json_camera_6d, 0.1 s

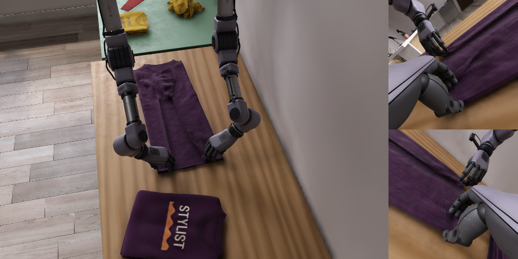R -132 144 1666, 11 64 76, 97 -23 6, 37, tips 15 21 124, 23 73 125, 5 73 125, -13 74 122, -34 74 110. L 89 98 1704, -9 68 72, 94 -17 28, 37, tips 15 -21 124, 23 -73 125, 5 -73 125, -13 -74 121, -34 -74 109. Base. Camera 1370, 0 -66 -75
{"right": {"position": [-0.132, 0.144, 1.666], "rotation": [-0.217, -0.733, 0.645, 0.970, -0.234, 0.061], "gripper": 0.037, "thumb": [0.015, 0.021, 0.124], "index": [0.023, 0.073, 0.125], "middle": [0.005, 0.073, 0.125], "ring": [-0.013, 0.074, 0.122], "little": [-0.034, 0.074, 0.110]}, "left": {"position": [0.089, 0.098, 1.704], "rotation": [-0.317, -0.710, 0.629, 0.944, -0.172, 0.281], "gripper": 0.037, "thumb": [0.015, -0.021, 0.124], "index": [0.023, -0.073, 0.125], "middle": [0.005, -0.073, 0.125], "ring": [-0.013, -0.074, 0.121], "little": [-0.034, -0.074, 0.109]}, "base": [0.000, 0.000, 0.000]}

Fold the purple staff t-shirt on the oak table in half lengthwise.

{"right": {"position": [-0.132, 0.144, 1.666], "rotation": [-0.218, -0.733, 0.645, 0.970, -0.235, 0.061], "gripper": 0.037, "thumb": [0.015, 0.021, 0.124], "index": [0.023, 0.073, 0.125], "middle": [0.005, 0.073, 0.125], "ring": [-0.013, 0.073, 0.122], "little": [-0.034, 0.074, 0.110]}, "left": {"position": [0.089, 0.098, 1.705], "rotation": [-0.317, -0.710, 0.629, 0.944, -0.172, 0.282], "gripper": 0.037, "thumb": [0.015, -0.021, 0.124], "index": [0.023, -0.073, 0.125], "middle": [0.005, -0.073, 0.125], "ring": [-0.014, -0.073, 0.121], "little": [-0.034, -0.074, 0.109]}, "base": [0.000, 0.000, 0.000]}
